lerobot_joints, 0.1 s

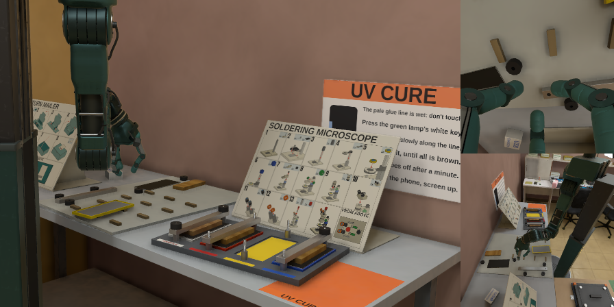R joints -92 13 113 -44 -110 -103, 137 395 93, 0 22 -98, -100 2 0, 39, tips 0 -28 153, 24 14 152, -24 14 152. Torso joints 682. Base. Camera 237 -1385 467, 13 98 -18, 99 -13 2
{"j1.pos": -92.3, "j2.pos": 13.5, "j3.pos": 112.6, "j4.pos": -43.5, "j5.pos": -109.8, "j6.pos": -103.4, "grip.pos": 26, "thumb_x.pos": 0.0, "thumb_y.pos": -27.7, "thumb_z.pos": 152.8, "index_x.pos": 23.8, "index_y.pos": 13.7, "index_z.pos": 152.3, "middle_x.pos": -23.9, "middle_y.pos": 13.8, "middle_z.pos": 152.3, "t1.pos": 681.9, "forward.pos": 0.0, "left.pos": 0.0, "turn_left.pos": 0.0}

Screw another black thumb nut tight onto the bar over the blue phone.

{"j1.pos": -98.8, "j2.pos": 20.1, "j3.pos": 101.0, "j4.pos": -43.1, "j5.pos": -109.7, "j6.pos": -103.7, "grip.pos": 26, "thumb_x.pos": 0.0, "thumb_y.pos": -27.7, "thumb_z.pos": 152.9, "index_x.pos": 23.6, "index_y.pos": 13.4, "index_z.pos": 152.2, "middle_x.pos": -23.4, "middle_y.pos": 13.8, "middle_z.pos": 152.0, "t1.pos": 681.9, "forward.pos": 0.1, "left.pos": 0.0, "turn_left.pos": 0.0}
